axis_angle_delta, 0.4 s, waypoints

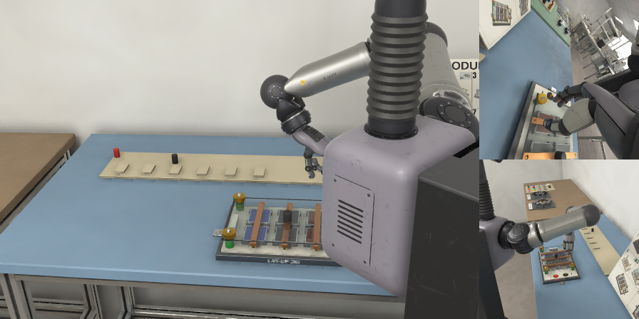R 357 -218 107, -1 0 -100, -97 -24 1, 33, tips 12 16 104, 20 62 106, 5 62 105, -9 34 56. Base. Camera -354 597 694, 69 -57 -45, -66 -75 -5

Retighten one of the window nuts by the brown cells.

position: -3.4 -2.8 -2.4; rotation: 0.01 0.05 1.00 11.3; gripper: 3.3; thumb: 0.0 -0.1 0.0; index: 0.1 0.0 0.0; middle: -0.1 0.0 0.0; ring: 0.0 0.0 0.0
